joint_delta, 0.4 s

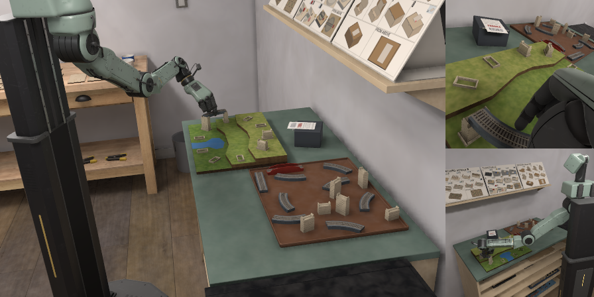R joints -86 49 44 -41 -101 126, 286 660 93, 21 23 -95, 77 -64 2, 18, tips 20 30 148, 20 80 150, 8 54 78, -14 51 70. Torso joints 705. Base. Camera 983 -1353 876, -28 86 -42, 96 28 -6

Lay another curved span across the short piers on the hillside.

R511473593489455450506t500496500i499505500m500499508r500498509
